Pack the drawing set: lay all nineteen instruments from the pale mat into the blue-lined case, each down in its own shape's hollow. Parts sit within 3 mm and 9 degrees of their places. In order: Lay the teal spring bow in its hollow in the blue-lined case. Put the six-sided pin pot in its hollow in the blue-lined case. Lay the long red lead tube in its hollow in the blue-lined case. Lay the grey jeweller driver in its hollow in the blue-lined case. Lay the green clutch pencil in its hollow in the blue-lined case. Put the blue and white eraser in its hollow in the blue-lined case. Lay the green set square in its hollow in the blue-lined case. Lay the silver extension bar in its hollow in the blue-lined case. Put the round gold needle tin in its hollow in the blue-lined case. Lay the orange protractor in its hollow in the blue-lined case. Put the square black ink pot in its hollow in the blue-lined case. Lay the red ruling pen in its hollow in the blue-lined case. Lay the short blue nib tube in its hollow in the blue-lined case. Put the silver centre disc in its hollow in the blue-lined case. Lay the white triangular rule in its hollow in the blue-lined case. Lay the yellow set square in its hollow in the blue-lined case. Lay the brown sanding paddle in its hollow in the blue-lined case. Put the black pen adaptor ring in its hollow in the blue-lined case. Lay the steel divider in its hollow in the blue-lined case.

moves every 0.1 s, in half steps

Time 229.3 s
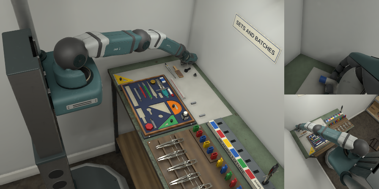C544 R575767593489592538596500528004t517532606i518559607m506543574e501673510

R500498500t501506497m500500497
R500484500t500506498i501494498m500500497
R500470498498498498500m500500497
R493460487486486497500m500500497
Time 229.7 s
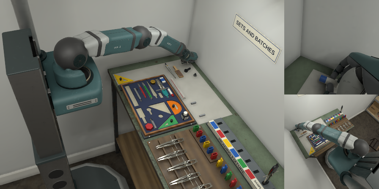C544 R575764593489592537596500529002t518534606i519558607m506543570e502667511

R483458474472472497500t501507497i501493497m500500497
R474464463459460494500m500500497
R469474453453448495500
R466484449449438497500m500500497
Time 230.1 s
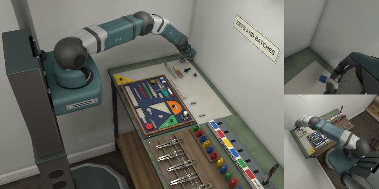C544 R570757584487599508584507553002t518534606i518558608m506543566e504651512

R464492445448432501500
R462498446450428503500
R462498446454426507500m500501498
R460500446457426511500
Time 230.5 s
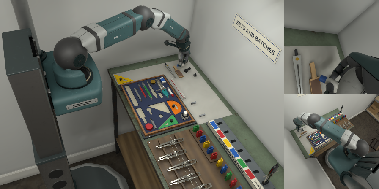C544 R563756571494594467548532582002t518534606i518558608m506544564e503647512

R460500444461424514500
R462502444465422516500
R462502444468422519500
R462500444472420523500
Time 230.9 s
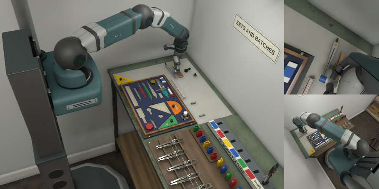C544 R556755558511582444494557582002t518534606i518558608m506544563e503646513

R460500444475420527500
R460502444479422530500
R460502442483422534500
R459502440486424538500
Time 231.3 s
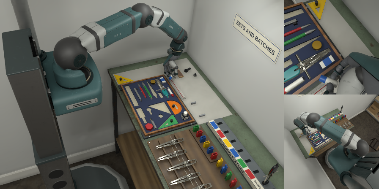C544 R548755546529578444440560553002t518534606i518558608m506544563e503644513

R460500442490426541500
R460500442495428545500
R459502440497430549500
R462502444501436548500
